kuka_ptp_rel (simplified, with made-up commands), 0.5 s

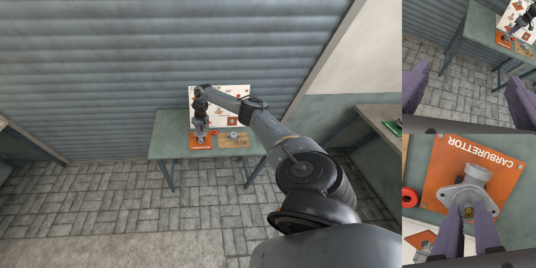R joints 45 60 -45 49 -79 -18 100, 451 -623 117, 0 0 -100, 53 85 0, 18. L joints 75 65 -53 97 -66 33 -100, 546 244 499, 24 -82 -53, -85 -44 30, 94. Torso joints 615. Base. Head -65 52. Camera 191 -68 862, 26 -56 -79, -91 -42 0

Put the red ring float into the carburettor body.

R: PTP_REL {A1 -4.63, A2 7.92, A3 -1.39, A4 8.79, A5 5.63, A6 8.56, A7 -31.88}
R: GRIP(54.0)
